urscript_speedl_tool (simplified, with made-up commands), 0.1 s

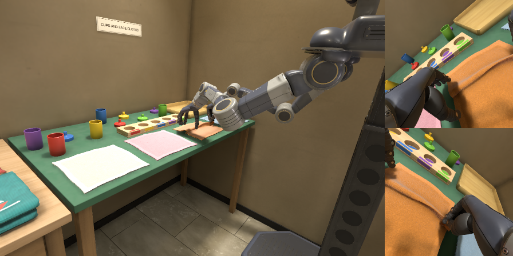R 142 379 1257, -3 100 -3, -77 0 64, 0, tips 13 48 121, 21 44 123, 1 52 126, -13 47 121, -28 49 109. L 12 363 1100, 2 100 4, 76 1 -64, 76, tips 14 0 124, 22 -90 128, 3 -93 126, -13 -92 122, -28 -93 108. Base. Camera 417, 2 33 94, 100 -7 0

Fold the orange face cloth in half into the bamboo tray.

right: speedl(in_tool([0.000, 0.000, 0.000, 0.00, 0.00, 0.00]), a=5)
right: rq_move(255)
right: set_thumb([-0.015, -0.091, 0.064])
right: set_index([0.013, 0.084, 0.046])
right: set_middle([-0.007, 0.061, 0.021])
right: set_ring([-0.005, 0.055, 0.018])
right: set_little([-0.016, 0.050, 0.015])
left: speedl(in_tool([0.004, -0.001, 0.010, 0.00, 0.00, 0.00]), a=5)
left: rq_move(48)
left: set_thumb([0.000, 0.000, 0.000])
left: set_index([0.000, 0.000, 0.000])
left: set_middle([0.000, 0.000, 0.000])
left: set_ring([0.000, 0.000, 0.000])
left: set_little([0.000, 0.000, 0.000])
set_base([0.000, 0.000, 0.00])
